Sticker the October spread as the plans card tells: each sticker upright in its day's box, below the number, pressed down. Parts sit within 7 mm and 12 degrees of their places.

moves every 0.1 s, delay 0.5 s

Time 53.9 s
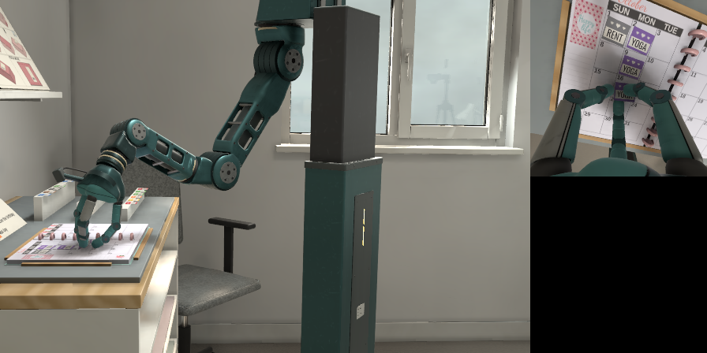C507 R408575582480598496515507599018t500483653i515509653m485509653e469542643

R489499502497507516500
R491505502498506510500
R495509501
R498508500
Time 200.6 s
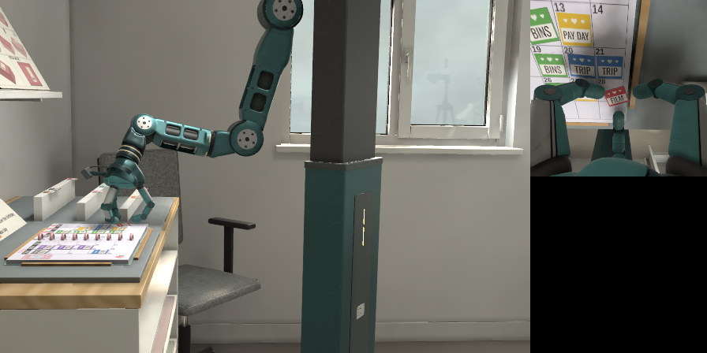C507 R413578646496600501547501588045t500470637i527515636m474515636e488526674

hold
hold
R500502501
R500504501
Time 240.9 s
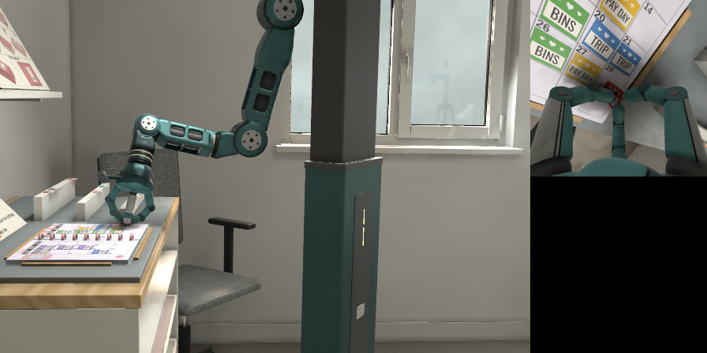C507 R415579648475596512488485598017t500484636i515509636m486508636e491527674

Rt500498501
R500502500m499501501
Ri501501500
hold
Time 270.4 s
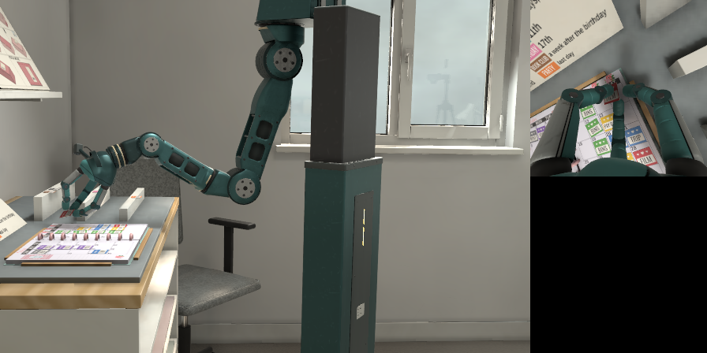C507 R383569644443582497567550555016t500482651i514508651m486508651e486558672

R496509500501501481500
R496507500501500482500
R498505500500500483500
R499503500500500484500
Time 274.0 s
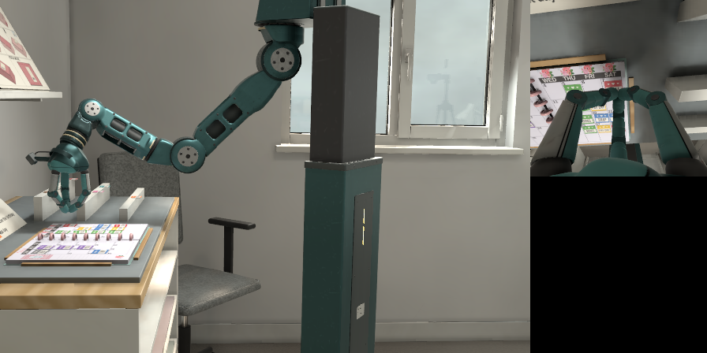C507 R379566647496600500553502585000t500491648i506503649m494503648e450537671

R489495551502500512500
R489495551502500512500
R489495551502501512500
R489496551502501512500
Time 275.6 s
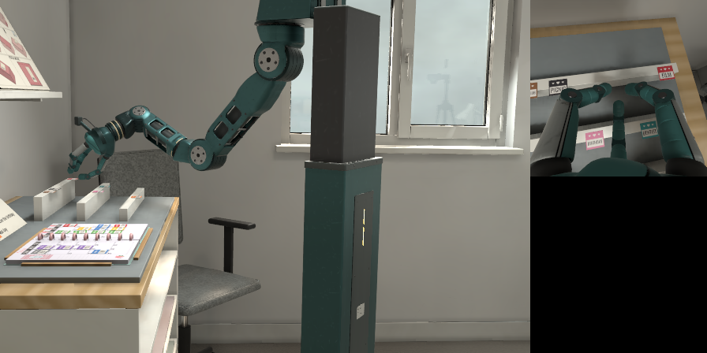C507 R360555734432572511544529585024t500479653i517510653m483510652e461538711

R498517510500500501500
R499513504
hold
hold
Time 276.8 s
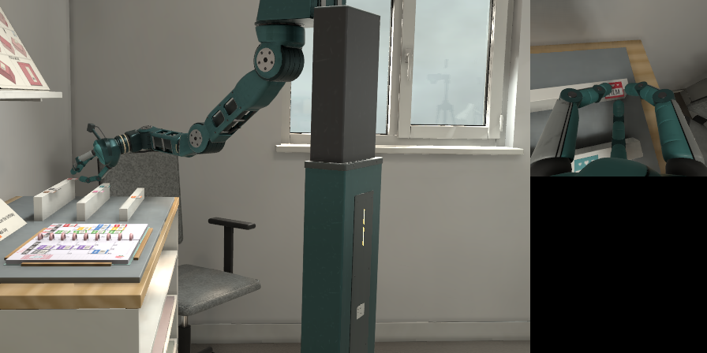C507 R355562757420559513539534586024t500479653i517510653m483510652e458529722

R499496501500499504500
R501496500500499502500
R501494500
R500494499
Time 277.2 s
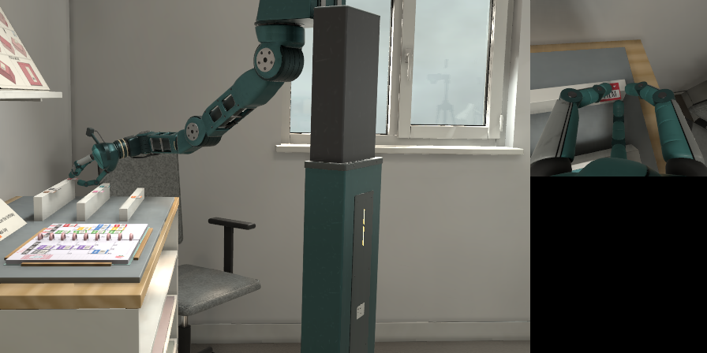C507 R353564759417555512536536586024t500479653i517510653m483510652e456523725

R500493499
R500490500
R500486500
R500484500
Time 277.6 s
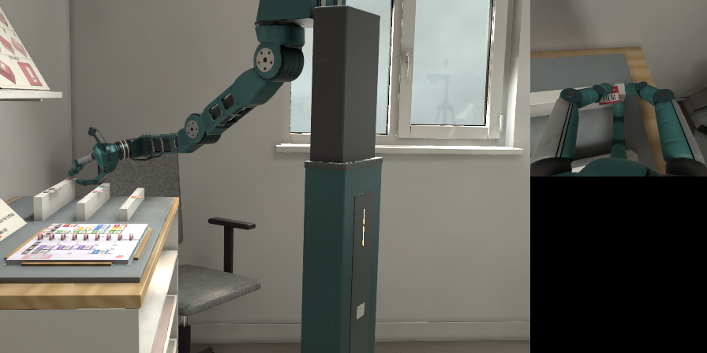C507 R353562759415552511534537587025t500479653i517510653m482510653e456524725

R500484500
R500490500m500500499
hold
hold
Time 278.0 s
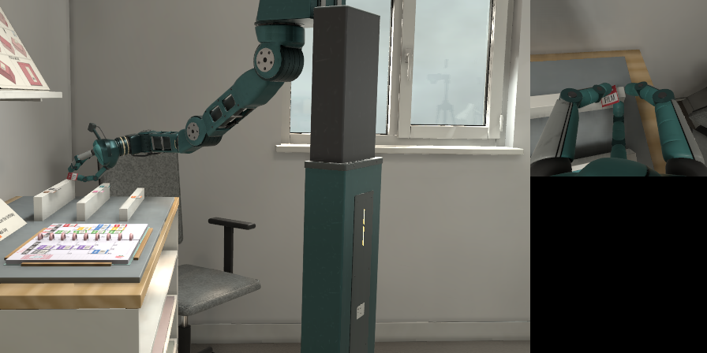C507 R353558759415552511534537587025t500479653i517510653m482510653e457525725

R500500500
hold
R501498497499500500500t500502499i499499499m499500500
R505493487498501499500t500504499i496498499m502499500
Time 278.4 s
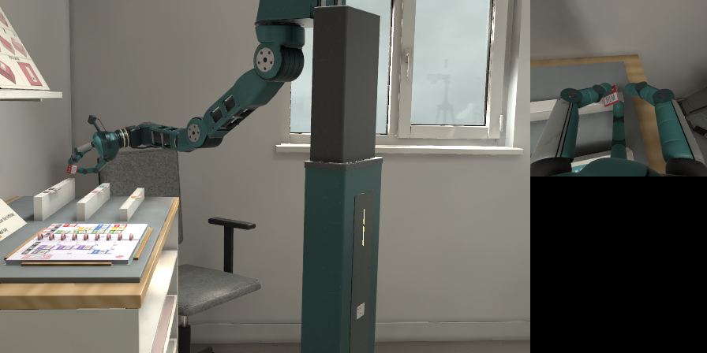C507 R353553759415552511534537587025t500479653i517510653m482510652e457526724

R509490474498501498500t500503499i497498499
R514496461496502496500
R517502453494503495500t500501499i498499499
R518505449494503495500t500501500m501499500
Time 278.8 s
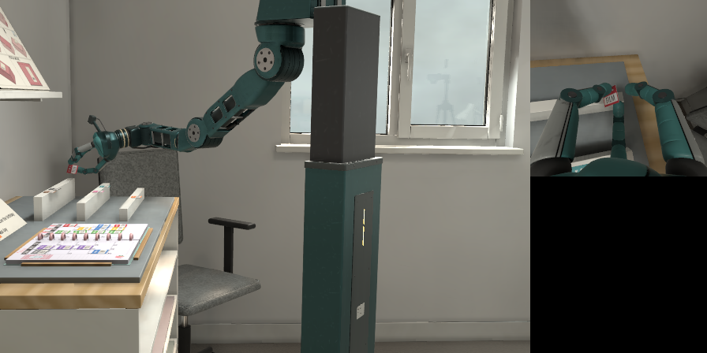C507 R353553759415552511534537586024t500479653i517510653m482510652e457526724

R518505449494503495500
R519506450494503495500
R519506450494503496500t500501500
R518505450494502496500
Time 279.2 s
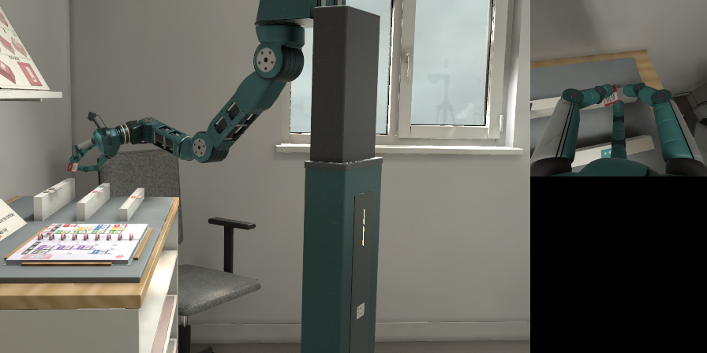C507 R358552743419557510539540583018t500482652i514508652m484509652e464539713

R518505450494502495500
R518506450494503495500i499499500m501500499
R518506450494503495500
R518506450494502495500
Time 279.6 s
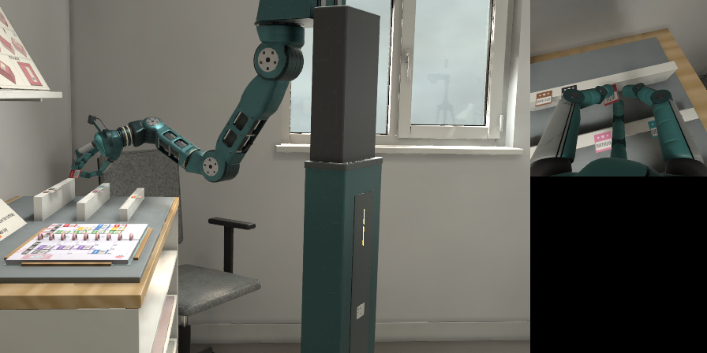C507 R366554721423564509546544577017t500483652i513508651m485509652e472550700

R518506450494502495500
R518506450494503495500
R518506450495503495500
R518506450495502495500
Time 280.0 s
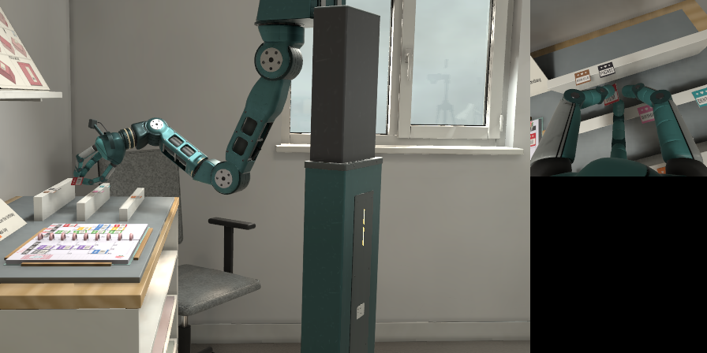C507 R374557699428570506552548571015t500484652i512507651m485508651e480555689

R518506450494502495500
R518506450493503495500
R518506452494503495500
R515508459495502495500
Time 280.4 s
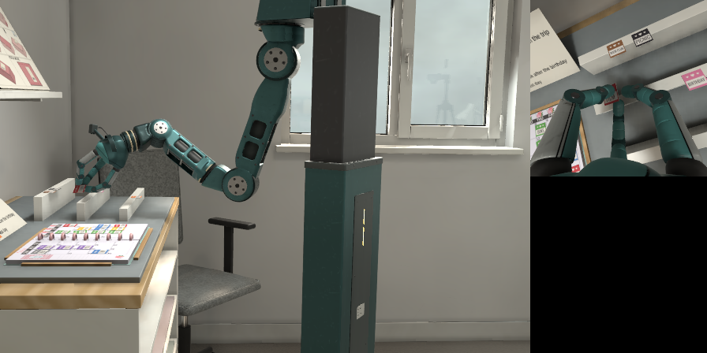C507 R382560677434575503558549565015t500484652i512507651m486508651e487558681

R511510469495502496500
R507515480
R505517488499500499500
R503511495
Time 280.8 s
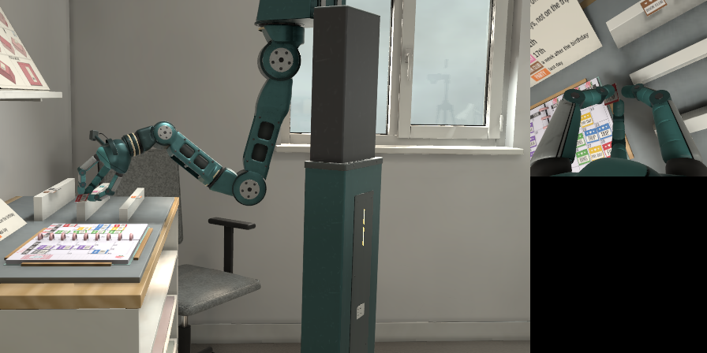C507 R389562656440580499564550558015t500484652i512507651m486508651e492559676

hold
hold
hold
R500502501500502496500
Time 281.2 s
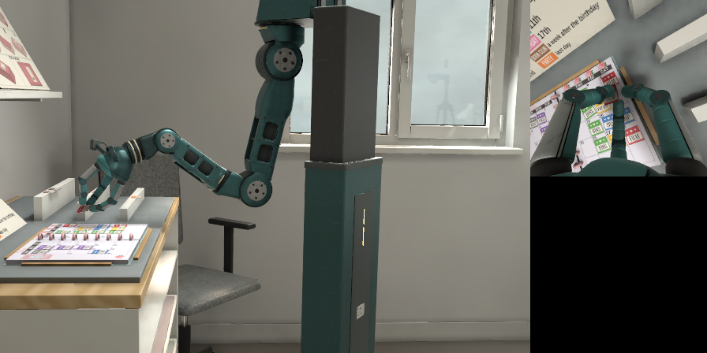C507 R393568646443582496567550554015t500484652i512507651m486508651e494560674

R500504501500504492500t500504499i496498499m504498499
R501504500500505491500t500505498i494497497m506497498
R501505500501504490500t500498501i504502502m499501502
R498506500501502487500m496502503
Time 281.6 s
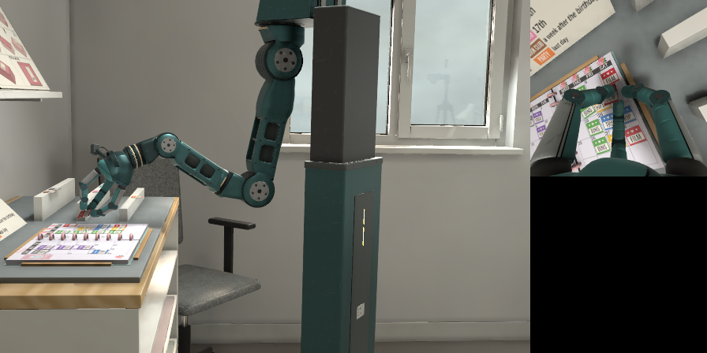C507 R393569645443582496567550555015t500484652i512507651m486508651e495560674

R496507500500501483500m495503504
R496507501500501482500m497502502
R497506501500500482500m498501501
R499504500500500483500
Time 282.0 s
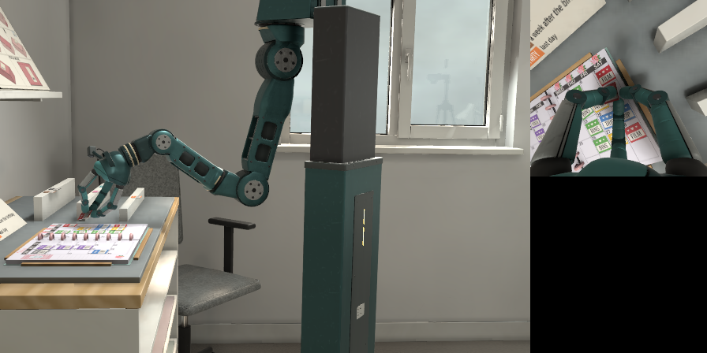C507 R394571646453588500576540550008t500487651i509505650m489506650e490559672

R499502500500500485500
R500502500501500486500m500500499
R500503500500500487500
R499503500500500489500m500500499
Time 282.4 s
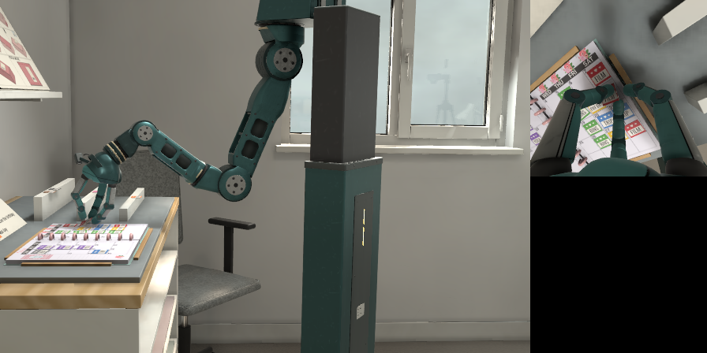C507 R393575646477597500585520550019t500483652i515509653m484509654e477554670

R500505500500500490500m501499499
Rm502499499
hold
hold
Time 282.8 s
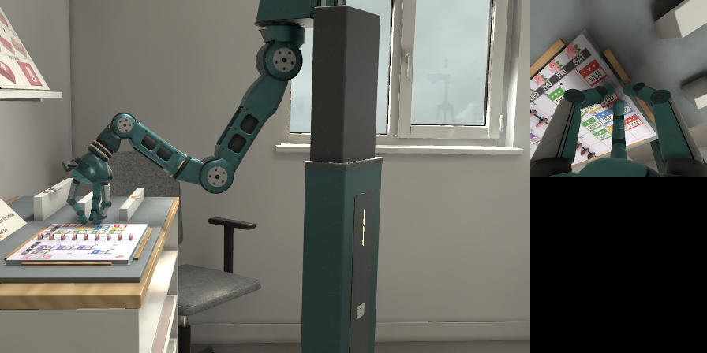C507 R393575646499600500587501550019t500483652i515509653m483510653e466549668

R503502498500494502500i498499499m501499499
R503500495500488504500t500501500i497498499m503498499
R502498493500485505500
R501497493500485505500i498499499
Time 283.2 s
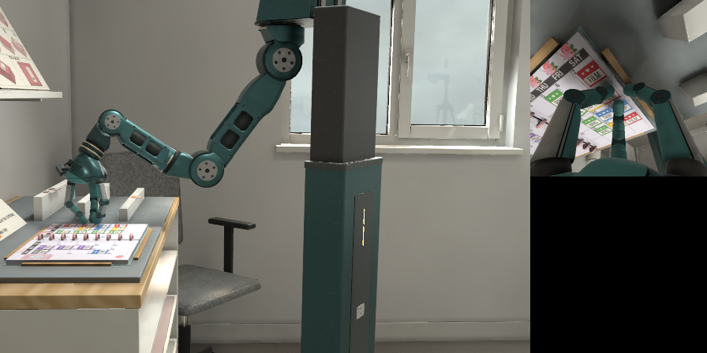C507 R393576646507600499587494550018t500484652i515509653m484509652e462546668

R498497494499484504500t500501500
R495499494499482502500t500501501i501500501m500500501
R495501495500481500500t500501500i499499500m501499500
R496503496500483499500
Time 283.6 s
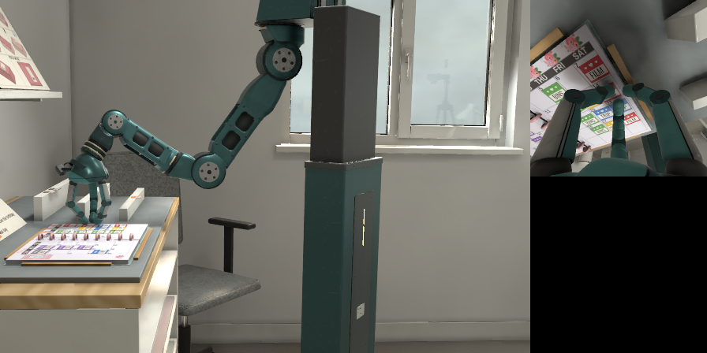C507 R394575644502600500579498561014t500484652i513507652m487508652e464547668

R497505498500490500500i501500500m500500501
R499507500500496500500
Rt500499501
hold
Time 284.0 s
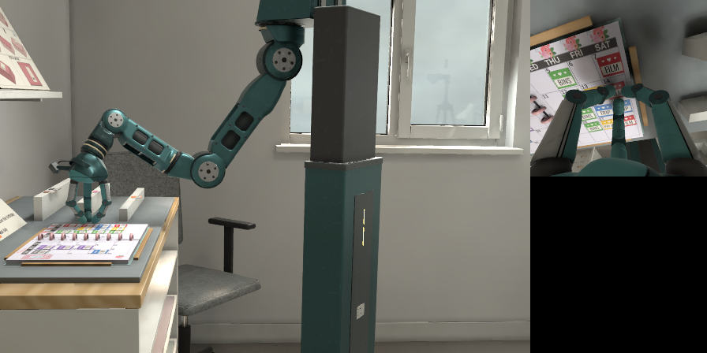C507 R392575641499600500560501580012t500485652i512507652m487507652e462546668

Ri501501501m498501501
R500506500t500498501
R500503501m497502501
R499492506
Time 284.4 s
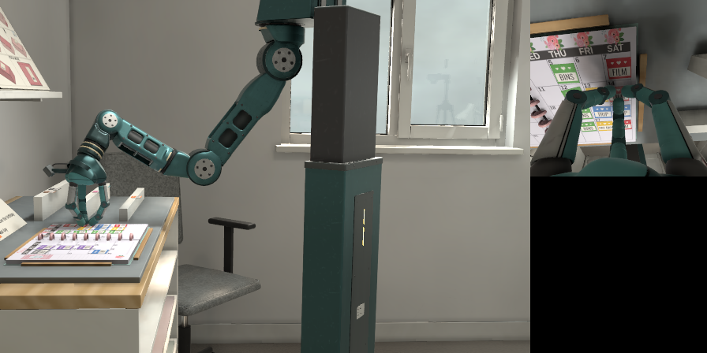C507 R392576641499600499552501585011t500486652i512507652m489507652e461545668

R499480514500501501500t500495501i504502501m494503501
R498478526500502506500t500494500i505503500m494503500
R499486537500502510500m496502500
R498491545500502512500
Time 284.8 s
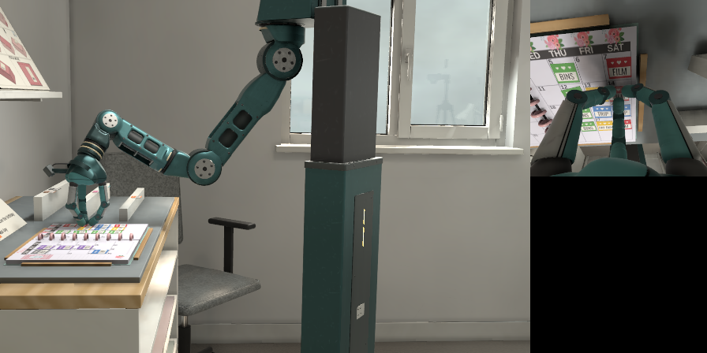C507 R392576641499600499552501585011t500486652i512507652m488507652e461545668

R497493549500502512500
R496495551500501512500
R496495551500501512500
R496494551500502512500
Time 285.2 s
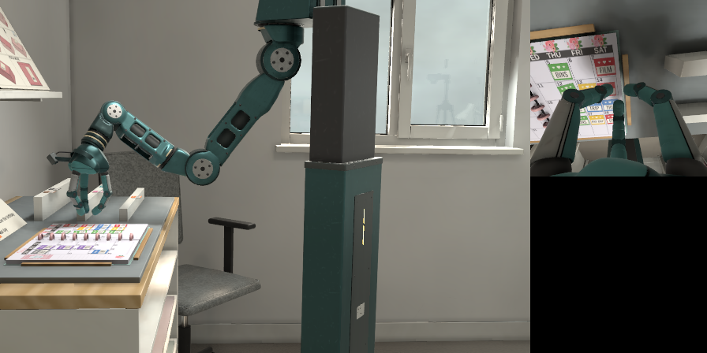C507 R391569651491600500553505584024t500480653i517510652m482510652e462547673

R497494550501502512500
R497495550501502512500
R497495550500502512500
R496494550500502512500
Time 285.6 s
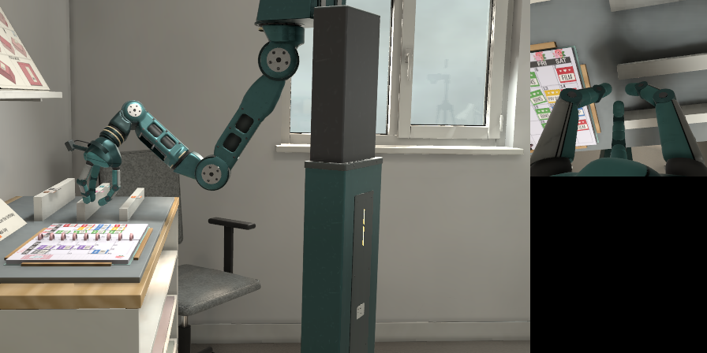C507 R389566673473596500553515583025t500479653i518510652m482510653e468551682

R496495550500502512500
R497495550500502512500
R497495550500502512500
R496495551500502512500
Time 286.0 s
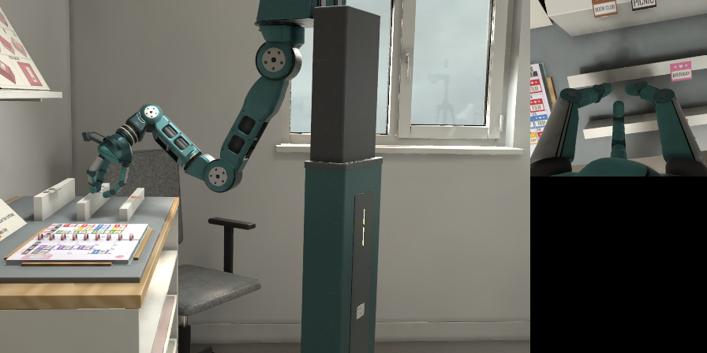C507 R388563695456590501552525582025t500479653i518510652m482510653e474553691

R496495550500502512500
R496495548501502513500
R497496545501502513500
R498501537500502510500
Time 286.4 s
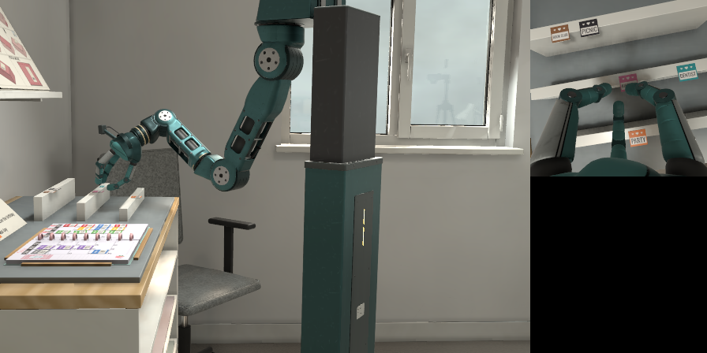C507 R386560717440580503549534580025t500479653i518510652m482510653e478553699

R498506528500501507500
R498513518
R498516510
R499511504
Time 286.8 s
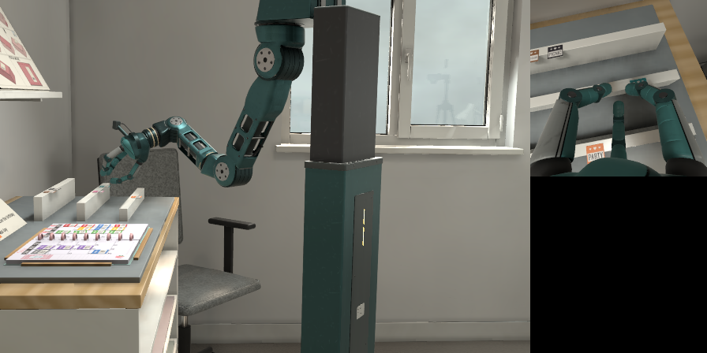C507 R384558738426567505544543579025t500479653i518510652m482510653e479551707

hold
hold
hold
R499505499
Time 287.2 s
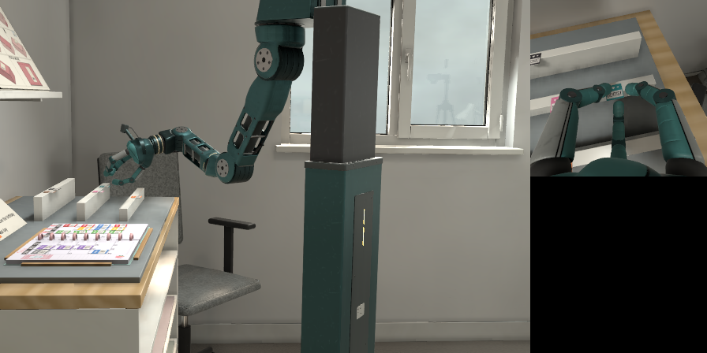C507 R384563747422562505542545579025t500479653i518510652m482510653e480549710

R498508498
R497509498500500501500
R496507499500500502500
R496505500500500505500
R496503500499500507500
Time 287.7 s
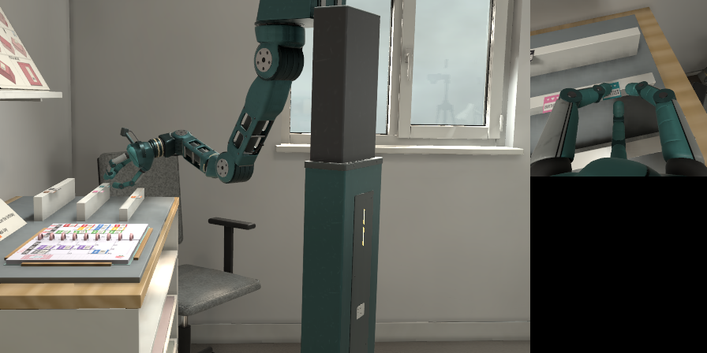C507 R384564747422562505542545579025t500479653i518510652m482510653e480549710

R498500500499500507500
R500496500500500505500
R501492500
R501488500500500501500
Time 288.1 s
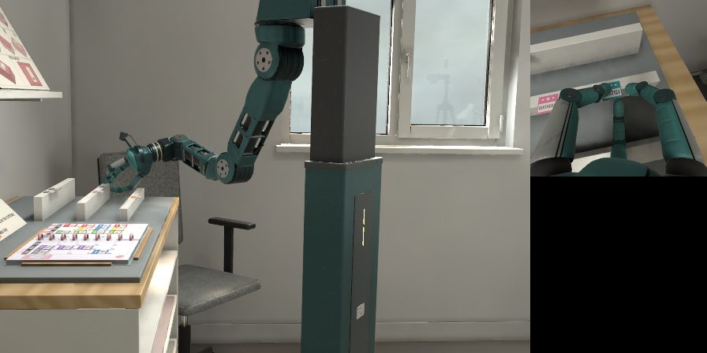C507 R382567746421561506541546579025t500479653i518510652m482510653e480550710

R500479498
R501471493t500503500i498499500m503498500
R503475478500500498500t500503499i497498499m504498499
R504485461500501496500
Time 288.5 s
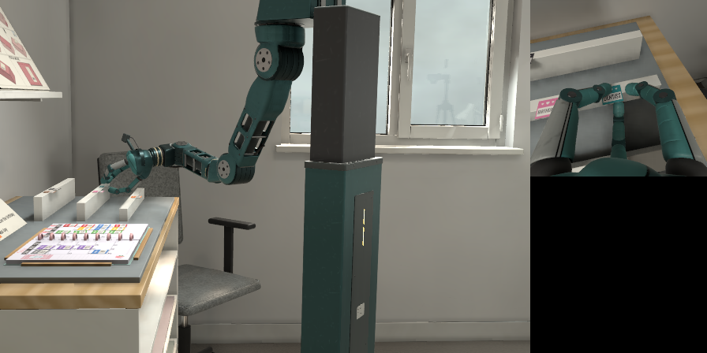C507 R381566746416554505537550579025t500479653i518510652m482511653e481550709

R505494451500501496500t500502499i497498499m503498499
R506500448500501496500m502499499
R506502448500501496500
R506503448500500496500
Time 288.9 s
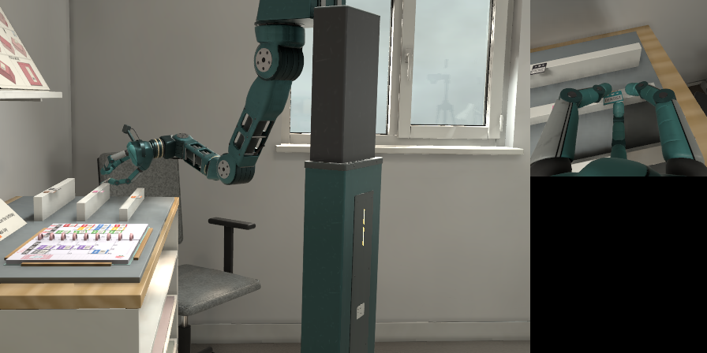C507 R382557744416554505536550579023t500481653i517510652m483510653e481551708

R506503448500500495500
R505503448500501495500
R505503448500501496500
R506503448500500496500
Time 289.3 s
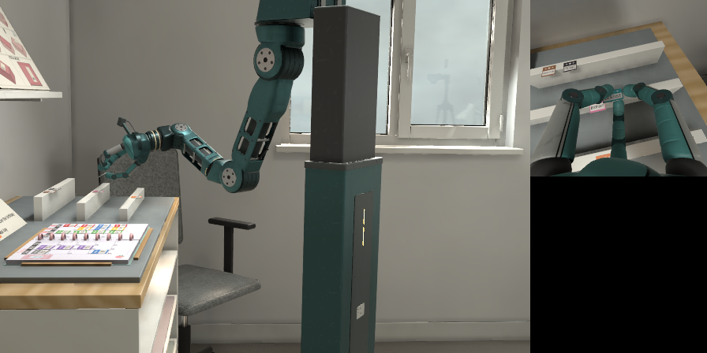C507 R384555723420559507541547578017t500483651i514508651m486508652e486556695

R506502449500500496500
R506502449500501496500
R506503448500501496500
R506503448500501495500
